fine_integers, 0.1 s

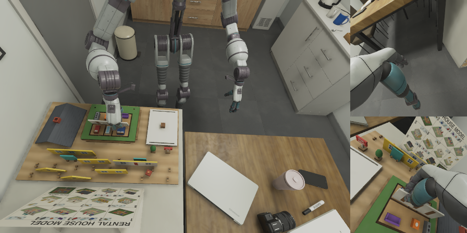R 490 -404 856, -17 0 -98, 96 -22 -17, 0, tips 21 48 153, 33 69 155, 9 69 154. L 304 390 620, -14 -9 -99, -99 -3 15, 119, tips 22 14 152, 30 -130 154, 6 -130 154. Base. Camera 964 -267 1661, -49 17 -85, 20 98 8
49032,-40449,85634,-23620,-18892,2063,1,2143,4847,15291,3302,6894,15454,931,6882,15437,30389,39028,62046,21423,-20654,-614,11900,2152,1359,15193,2989,-12963,15358,579,-13014,15447,0,0,0

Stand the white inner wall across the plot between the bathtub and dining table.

49084,-40372,85481,-23689,-18906,2047,0,2445,7599,14154,3092,5644,14985,791,5612,14830,30389,39035,62047,21424,-20655,-611,11900,2152,1359,15193,2989,-12961,15359,579,-13011,15448,-4,-4,0
